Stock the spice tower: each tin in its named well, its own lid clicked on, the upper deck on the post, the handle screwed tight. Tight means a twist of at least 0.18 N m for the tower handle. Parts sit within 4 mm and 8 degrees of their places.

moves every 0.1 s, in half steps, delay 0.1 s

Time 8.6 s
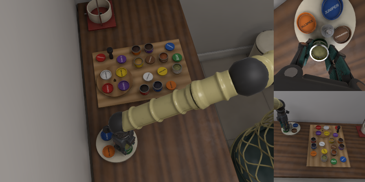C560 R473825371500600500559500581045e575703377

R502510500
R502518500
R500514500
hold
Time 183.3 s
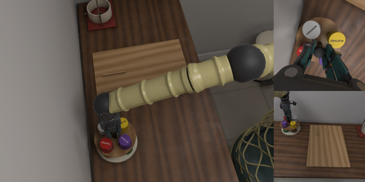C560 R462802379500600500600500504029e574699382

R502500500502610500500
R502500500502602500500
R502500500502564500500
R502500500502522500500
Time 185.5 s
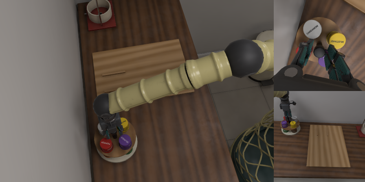C560 R462802379500600501588500547043e571694392

R500498498498392498500
R500500498498392500500
R500500500500392500500
R502498500500392500500
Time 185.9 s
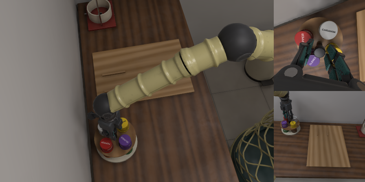C560 R462802379500600500525500597043e567691404

R500498498500392498500
R500500500500392498500
R500500500500392500500
R500498498498392500500
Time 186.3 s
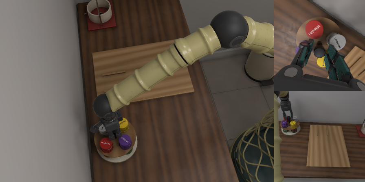C560 R462802379500600501446499584043e563691417

R502498498498390498500
R502500500500392498500
R500500500500392500500
R500500498500392500500
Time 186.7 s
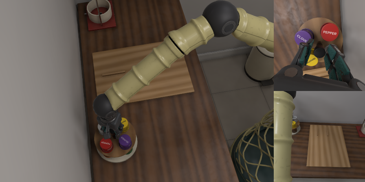C560 R462802379500600500401500517043e559693429

R502498498500392498500
R502500500500392498500
R500500500500392500500
R500500500498392500500
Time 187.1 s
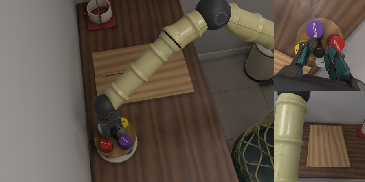C560 R462802379500600501421500439043e555698440

R502498498498390498500
R502500500500392498500
R500500500500418500500
R500500500500460500500
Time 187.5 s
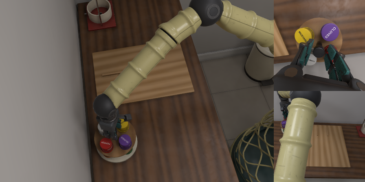C560 R462802379500600500484500401043e551703448

hold
hold
hold
hold
R502498498500500500472
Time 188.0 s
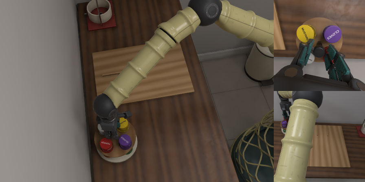C560 R462802379500600500488500401043e551703448

hold
hold
hold
R500500498500524500500
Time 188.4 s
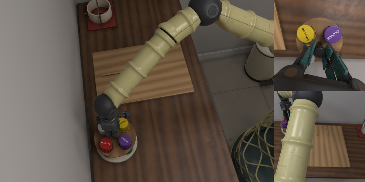C560 R462802379500600501488501401029e551703448

R500500498498568500500
R502500498500598502500
R500500498500608502500
R500500498500610502500
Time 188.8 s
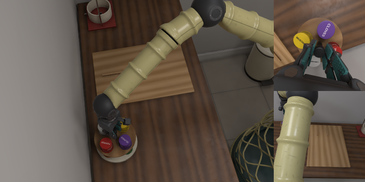C560 R462802379500600500431500428029e554698441

R500500498500610502500
R500500498502608502500
R502500498502608502500
R502500498502610502500
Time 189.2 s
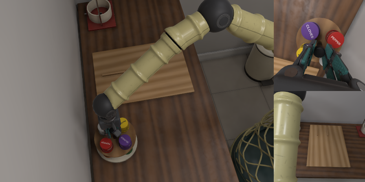C560 R462802379500600500400500491029e557695434

R502500498502610502500
R502500500502608502500
R502500500502608502500
R502500500502608500500
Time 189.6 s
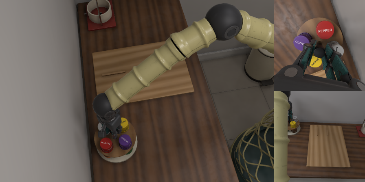C560 R462802379500600499434501575029e562691419

R502500500502610500500
R502500500504610500500
R502500498504608500500
R502500500502608500500
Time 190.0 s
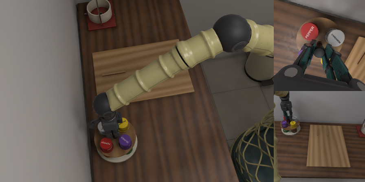C560 R462802379500600499510501599029e566691407

R502500500502608500500
R502500500504610500500
R502500500504610500500
R502500500504608500500
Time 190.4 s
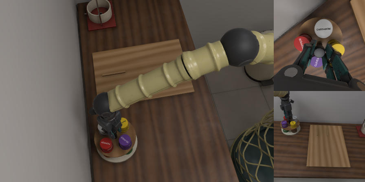C560 R462802379500600499574501568029e569693397

R502500500502608500500
R502500500502608500500
R502500500502608500500
R502500500502608500500
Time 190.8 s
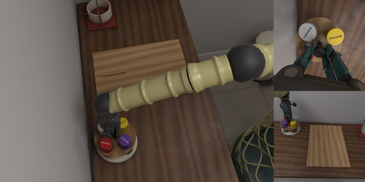C560 R462802379499600499598501482029e574698383

R502500500502608500500
R502500500502584500500
R502500500502540500500
hold
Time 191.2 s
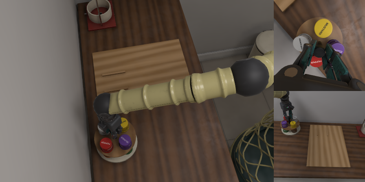C560 R462802379499600500573500431029e575702377

hold
R502500500500500500514
hold
hold
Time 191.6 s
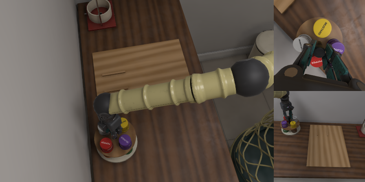C560 R462802379499600500572500430043e575702377

hold
R500500500502492500500
R500500500502454498500
R500500500500414498500
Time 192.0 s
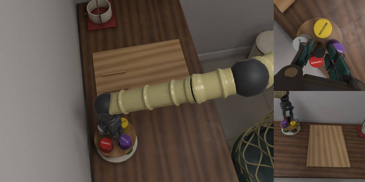C560 R462802379500600501581500442043e575702378

R500498502498396500500
R500498500498392500500
R500498498500390500500
R498498498500390500500
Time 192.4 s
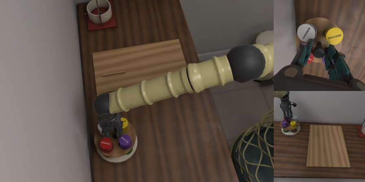C560 R462802379500600500600500508043e573697386

R500498500500392498500
R500498500500392498500
R500498500500392500500
R502500500498392500500
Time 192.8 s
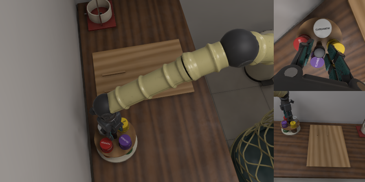C560 R462802379500600501553500585043e568692400

R502500500498392498500
R500500500500392498500
R500500498500392500500
R500498498500390500500e484498551
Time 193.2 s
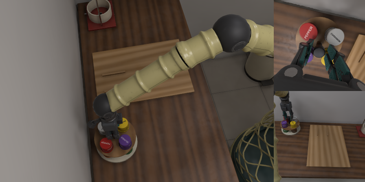C560 R462802379500600500484500599043e565691410

R502496500500392500500
R502498498500392498500
R500500498500392498500
R498500500500392498500
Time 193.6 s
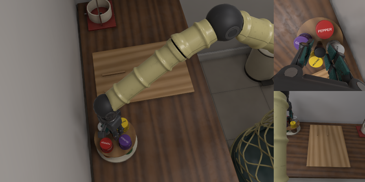C560 R462802379500600501411500546043e560692424

R500500500498392500500
R502500498498392500500
R502500500500392498500
R502500500500390498500
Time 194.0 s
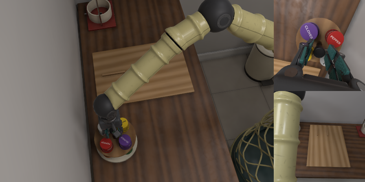C560 R462802379500600501406500466043e556696436

R502500498500392500500
R500498500500392500500
R500498500500392498500
R500500498500400498500
